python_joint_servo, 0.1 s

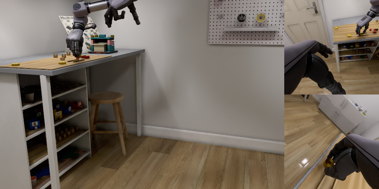R joints 0 4 78 42 -70 -83, 376 -200 848, 0 0 -100, 31 95 0, 20, tips 15 27 124, 22 63 126, 5 61 125, -11 40 61, -27 38 56. L joints -55 15 135 38 -46 -7, 160 200 1010, -12 -41 -90, -98 22 3, 96, tips 15 10 124, 26 -104 125, 5 -104 126, -11 -40 66, -27 -38 59. Torso joints 774. Base. Camera 258 1347 998, -14 -96 -24, -99 15 -1
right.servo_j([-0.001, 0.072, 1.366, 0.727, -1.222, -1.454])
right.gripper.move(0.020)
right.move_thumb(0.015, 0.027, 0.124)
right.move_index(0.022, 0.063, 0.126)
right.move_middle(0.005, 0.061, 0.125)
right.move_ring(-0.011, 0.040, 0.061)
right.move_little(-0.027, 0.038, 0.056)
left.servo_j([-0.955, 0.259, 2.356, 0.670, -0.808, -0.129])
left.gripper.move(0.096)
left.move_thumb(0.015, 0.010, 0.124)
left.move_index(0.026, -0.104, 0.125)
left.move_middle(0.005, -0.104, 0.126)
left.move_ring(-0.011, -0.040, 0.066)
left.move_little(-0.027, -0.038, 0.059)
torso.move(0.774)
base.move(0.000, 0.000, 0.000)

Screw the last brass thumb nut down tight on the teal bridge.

right.servo_j([-0.002, 0.158, 1.451, 0.804, -1.351, -1.484])
right.gripper.move(0.005)
right.move_thumb(0.016, 0.040, 0.121)
right.move_index(0.021, 0.056, 0.123)
right.move_middle(0.005, 0.056, 0.123)
right.move_ring(-0.011, 0.041, 0.058)
right.move_little(-0.027, 0.039, 0.054)
left.servo_j([-0.954, 0.257, 2.356, 0.669, -0.809, -0.130])
left.move_thumb(0.015, 0.011, 0.123)
left.move_index(0.026, -0.105, 0.125)
left.move_middle(0.005, -0.103, 0.126)
left.move_ring(-0.012, -0.040, 0.065)
